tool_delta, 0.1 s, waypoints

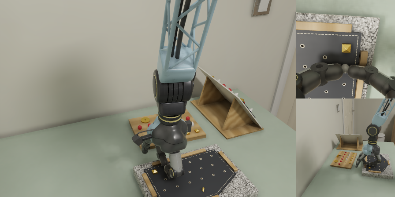R 51 596 602, -2 100 4, -36 -4 93, 6, tips 0 -16 158, 30 95 177, 0 13 160, -30 94 177. Camera 640, 0 52 86, 100 0 0

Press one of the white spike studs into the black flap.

R501500500500500498502t500500500i500500500m500500500r500500500
